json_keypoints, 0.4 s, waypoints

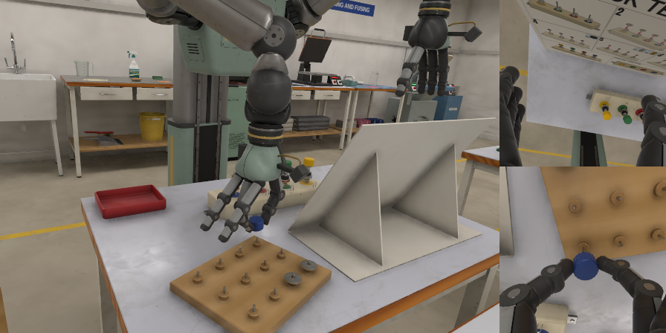R 563 -308 71, 0 1 -100, 8 -100 -1, 22, tips 0 -18 143, 23 104 128, 0 22 147, -23 104 128. L 620 93 312, 0 0 -100, 0 -100 0, 126, tips 0 76 145, 23 -74 147, 0 -74 147, -23 -74 147. Base. Camera 982 -713 357, -71 63 -30, 65 76 7
{"right": {"points": [563.3, -309.2, 191.1, 561.4, -287.4, 71.3, 564.8, -329.6, 71.0], "thumb": [0.0, -18.1, 143.3], "index": [23.0, 103.5, 128.3], "middle": [0.0, 21.9, 146.9], "ring": [-23.0, 103.5, 128.3]}, "left": {"points": [620.7, 93.1, 432.1, 620.4, 20.3, 312.0, 620.4, 166.4, 312.3], "thumb": [0.0, 75.7, 144.9], "index": [23.0, -74.1, 146.5], "middle": [0.0, -74.1, 146.5], "ring": [-23.0, -74.1, 146.5]}, "base": [0.0, 0.0, 0.000]}

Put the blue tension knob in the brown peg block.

{"right": {"points": [563.3, -309.2, 188.2, 563.4, -294.8, 68.3, 564.1, -322.1, 68.1], "thumb": [0.0, -11.5, 141.1], "index": [23.0, 103.8, 128.5], "middle": [0.0, 10.4, 143.2], "ring": [-23.0, 103.8, 128.5]}, "left": {"points": [620.5, 93.3, 432.3, 620.3, 20.4, 312.2, 620.3, 166.5, 312.4]}}
